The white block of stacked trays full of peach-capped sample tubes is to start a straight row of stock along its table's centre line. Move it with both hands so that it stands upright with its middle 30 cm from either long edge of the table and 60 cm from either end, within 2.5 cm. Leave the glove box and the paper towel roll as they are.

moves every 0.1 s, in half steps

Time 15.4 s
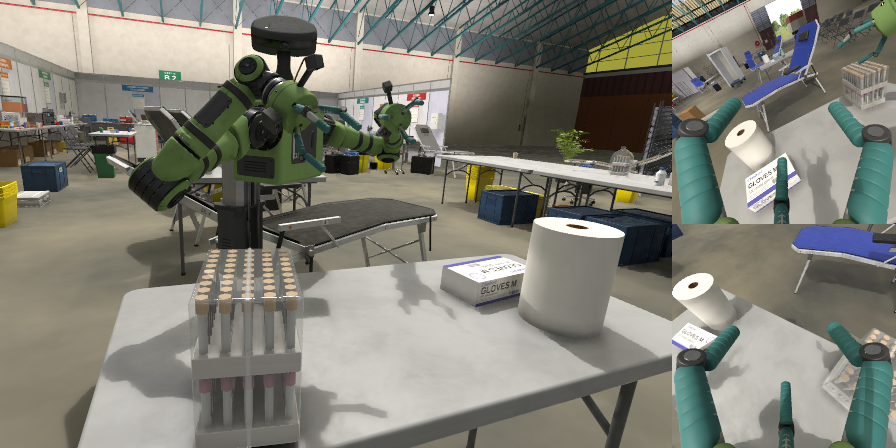C515 R499508424573550453471461413102e412533439 L545496515513507401401491486102e550522634

R500500500500500500460 L500500500500500500460
R495498489502500500460 L493502491500502500460
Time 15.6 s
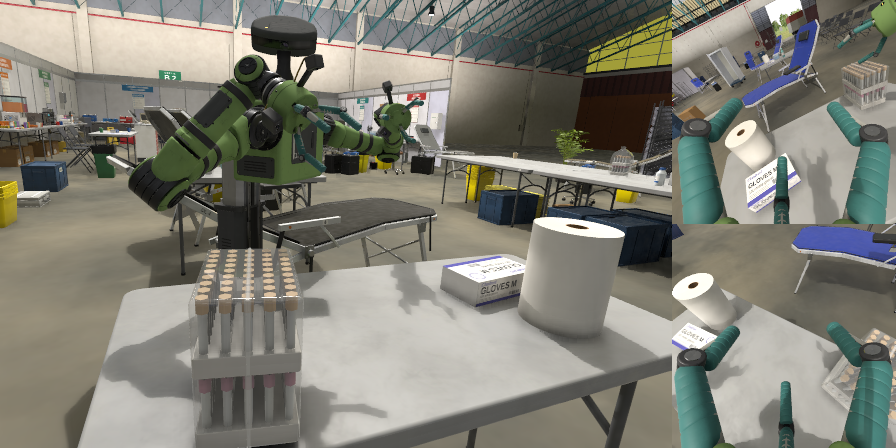C515 R499508424573550453471461413102e412533439 L545496515513507401401491486100e550522634

R487494476502502498460 L483502476500502500460
R474490452506504497460 L468506451502504500460
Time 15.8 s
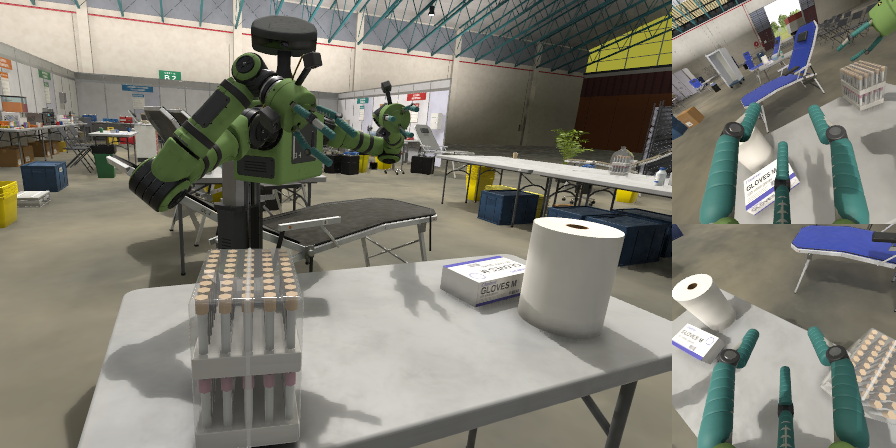C515 R497508421573550453470461413056e412533439 L543496513512507401401491487062e551523632

R463490430509506493460 L457510432502506500460
R452492411511506493463 L446514420502510500460
